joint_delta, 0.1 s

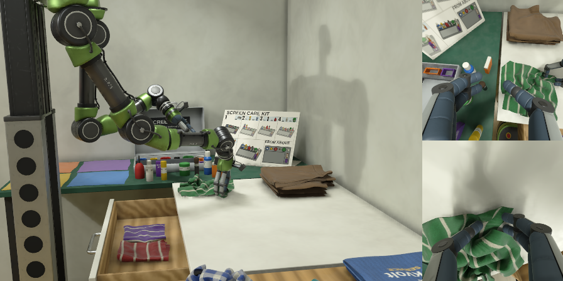R joints -22 23 61 34 -60 133, 572 48 819, -13 7 -99, -50 -87 0, 33, tips 0 -26 145, 12 24 146, -12 24 147. L joints 27 -12 129 49 -95 62, 480 299 1012, 66 9 -74, 3 -100 -9, 35, tips 0 27 146, 12 -26 147, -12 -25 146. Torso joints 699. Base. Camera 297 -1696 1326, 13 98 -17, 99 -14 -2

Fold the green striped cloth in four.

R501500496501503497502t500500501i500502501m500500500 L500501500500500501501t500499500i500501500m500499500 B500500500
